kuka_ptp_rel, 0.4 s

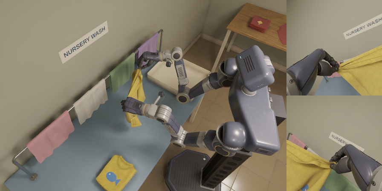R joints -5 47 16 109 13 -87 -6, 594 -192 1313, 54 24 -81, 83 0 56, 0, tips 15 37 125, 23 48 125, 6 49 126, -10 43 56, -22 42 51. L joints -21 47 18 110 -1 -83 0, 593 109 1313, 55 -25 -80, -83 -1 -56, 0, tips 16 -41 125, 24 -48 125, 9 -51 127, -10 -43 56, -22 -42 51. Torso joints 738. Base. Camera 369 706 2218, 13 -60 -79, -97 -25 3

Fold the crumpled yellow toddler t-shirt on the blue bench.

R: PTP_REL {A1 -0.08, A2 -0.11, A3 0.00, A4 -0.07, A5 0.01, A6 0.30, A7 0.03}
L: PTP_REL {A1 0.12, A2 -0.01, A3 0.10, A4 -0.10, A5 0.17, A6 0.06, A7 -0.10}
SET_base({forward -2.3, left -95.5, turn_left 14.17})
